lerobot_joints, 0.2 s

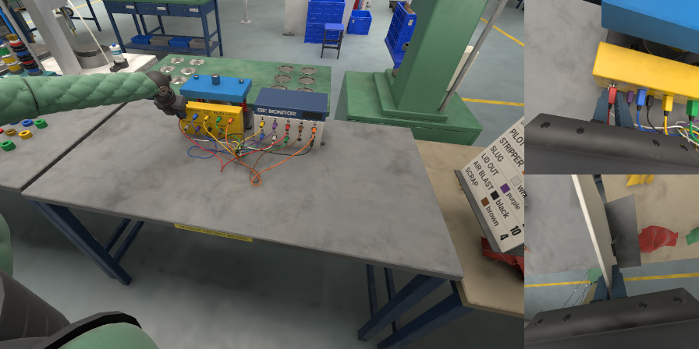R joints 107 66 -98 94 -72 93 22, 775 -477 380, -3 20 -98, 13 -97 -20, 4. L joints 87 69 -102 86 74 -48 32, 880 647 115, 49 6 -87, 13 -99 0, 12. Torso joints 766. Base. Head 19 45. Camera 141 27 668, 67 24 -71, 33 -94 0
{"right_j1.pos": 106.7, "right_j2.pos": 65.9, "right_j3.pos": -97.6, "right_j4.pos": 94.3, "right_j5.pos": -71.9, "right_j6.pos": 92.5, "right_j7.pos": 21.6, "right_grip.pos": 4, "left_j1.pos": 86.6, "left_j2.pos": 69.2, "left_j3.pos": -102.1, "left_j4.pos": 85.6, "left_j5.pos": 74.0, "left_j6.pos": -47.8, "left_j7.pos": 32.0, "left_grip.pos": 11, "t1.pos": 765.9, "forward.pos": 0.0, "left.pos": 0.0, "turn_left.pos": 0.0, "pan.pos": 19.5, "tilt.pos": 44.5}

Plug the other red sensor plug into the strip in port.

{"right_j1.pos": 106.7, "right_j2.pos": 65.9, "right_j3.pos": -97.5, "right_j4.pos": 94.0, "right_j5.pos": -71.6, "right_j6.pos": 92.6, "right_j7.pos": 21.5, "right_grip.pos": 0, "left_j1.pos": 86.3, "left_j2.pos": 67.9, "left_j3.pos": -101.7, "left_j4.pos": 83.5, "left_j5.pos": 74.9, "left_j6.pos": -47.7, "left_j7.pos": 30.9, "left_grip.pos": 0, "t1.pos": 766.1, "forward.pos": 0.0, "left.pos": 0.0, "turn_left.pos": 0.0, "pan.pos": 19.4, "tilt.pos": 44.5}
